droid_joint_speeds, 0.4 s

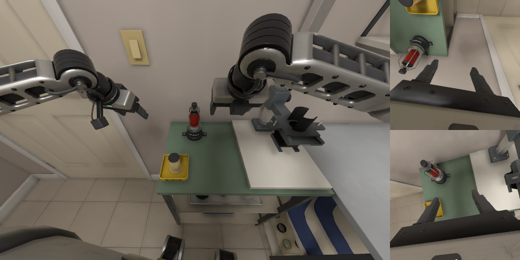R joints 89 22 -75 114 -114 98 76, 440 -16 274, 48 10 -87, 19 -98 -1, 77. L joints 77 77 -72 127 -110 77 -130, 433 301 218, 47 -1 -88, 2 100 0, 77. Torso joints 412. Base. Head 11 45. Camera 119 16 506, 69 14 -71, 20 -98 0

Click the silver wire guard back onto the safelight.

[0.00, 0.04, 0.01, 0.06, 0.02, 0.02, 0.02, 0.30, 0.00, 0.00, 0.00, 0.00, 0.00, 0.00, 0.00, 0.30, 0.000, 0.000, 0.000, 0.000, 0.00, 0.00]
